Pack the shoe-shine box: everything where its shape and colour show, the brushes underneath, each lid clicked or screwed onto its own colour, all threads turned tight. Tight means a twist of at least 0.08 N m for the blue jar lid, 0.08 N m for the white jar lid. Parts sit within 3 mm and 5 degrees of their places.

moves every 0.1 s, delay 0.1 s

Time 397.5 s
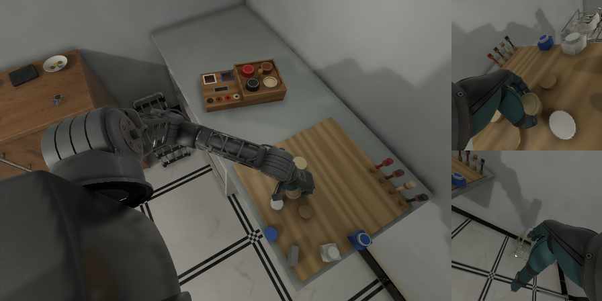C564 R586645141499600500595501530096t515488623i521606624m504606625r487607622e483598092 L562673299499600500400499502052t515488624i524422625m506421625r490460561e456632337 E572564

L518483541500490500500
L521494548500488500500t502476496r500499497
L521501549500488499500e510494507
L520504545501489499500
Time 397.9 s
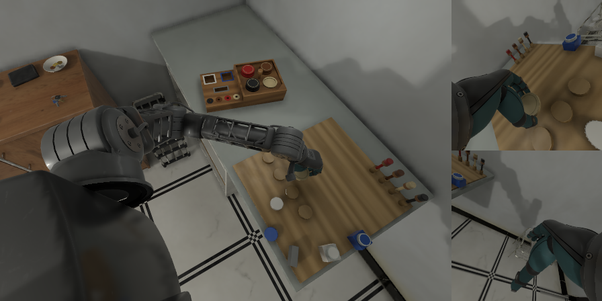C564 R586645141499600500595501530096t515488623i521606624m504606625r487607622e483598092 L569667314499600499401499489052t515488624i524422625m506422625r490459559e459630339 E572564

L513511531501492499500r500499498
L507516515
L502514505500499500500
hold
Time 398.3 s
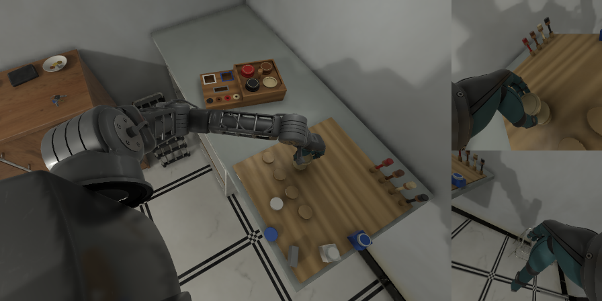C564 R586645141499600500595501530096t515488623i521606624m504606625r487607622e483598092 L575670328500600500402500478052t515488624i524422625m506422625r490458556e462629340 E572564

L500500500
hold
hold
hold
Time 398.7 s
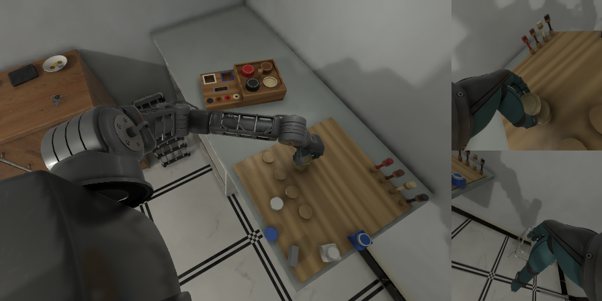C564 R586645141499600500595501530096t515488623i521606624m504606625r487607622e483598092 L575672328500600500403500478052t515488624i524422625m506422625r490458556e462629340 E572564

L497504496501500500500
L495508491501500501500
L495510491501500501500
L497509495
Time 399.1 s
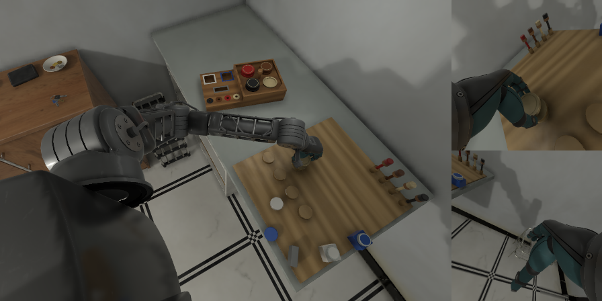C564 R586645141499600500595501530096t515488623i521606624m504606625r487607622e483598092 L573673326499600501403499478052t515488624i524422625m506422625r490458556e461630339 E572564

hold
L499502500
L500500500
hold
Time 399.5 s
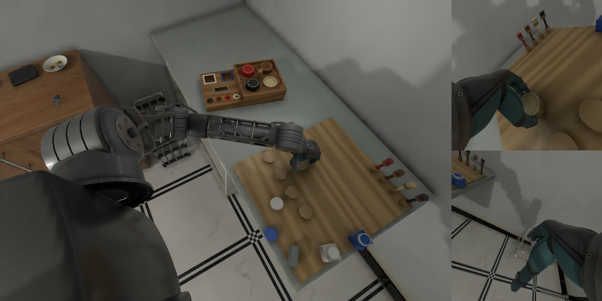C564 R586645141499600500595501530096t515488623i521606624m504606625r487607622e483598092 L573676325499600501403499478052t515488624i524422625m506422625r490458556e460631338 E572564

hold
L500502500
L500504500
L500506500
L500505500
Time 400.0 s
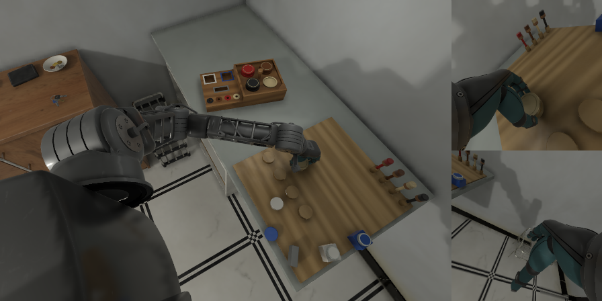C564 R586645141499600500595501530096t515488623i521606624m504606625r487607622e483598092 L573677325499600501403499478052t515488624i524422625m506422625r490458556e460631338 E572564

L500505500
L500505500
hold
hold
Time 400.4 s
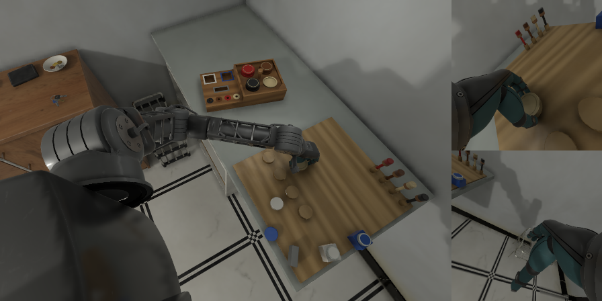C564 R586645141499600500595501530096t515488623i521606624m504606625r487607622e483598092 L573679325499600501403499478052t515488624i524422625m506422625r490458556e460631338 E572564

Lt501482498i498509499m500509498r500499500
Lt500494500i499503500m500503500
Lt500501500i500499500m500499500r500501500
L499502500t500503500i501497500m500497500r500501500
L499502500t500504500i501495500m500495500
Lt500505500i500492500m500492500r500501504
Lt500503500i499494500m500494500r500501505
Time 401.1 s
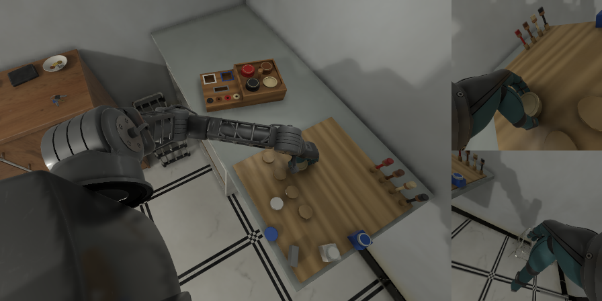C564 R586645141499600500595501530096t515488623i521606624m504606625r487607622e483598092 L573679325499600501403499478060t515492624i525418625m506418625r490458556e460631338 E572564

Lt500501500i499497500r500501505
L500499500t500499500r500501506
L500495500r500501505
L499490500
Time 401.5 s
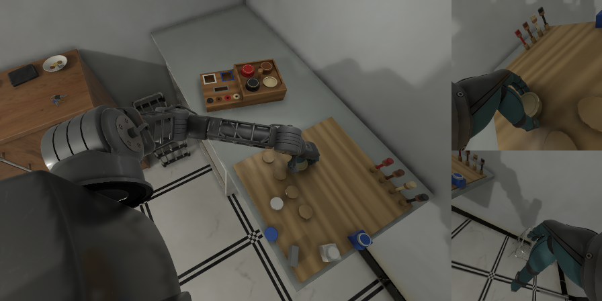C564 R586645141499600500595501530096t515488623i521606624m504606625r487607622e483598092 L573679325499600501403499478066t515494624i524413625m506413625r490460563e460631338 E572564

L499489500499500500500r500500502
L499490500
hold
hold
